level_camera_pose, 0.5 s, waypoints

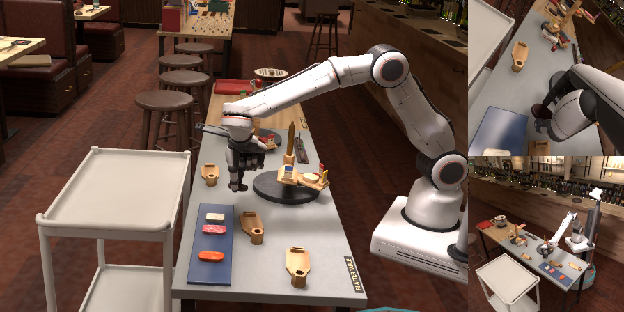R 44 697 1446, -1 100 -1, 26 2 97, 17, tips 21 40 176, 22 95 178, 9 63 92, -15 60 81, -31 59 74. Base. Camera 789, 2 39 92, 100 -5 0
R511674611499600499526502597017t500500500i500500500m500500500r500500500l500500500 B500500500

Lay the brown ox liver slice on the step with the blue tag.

R527664624500600499575500567002t500506499i500495498m500499501l501500501
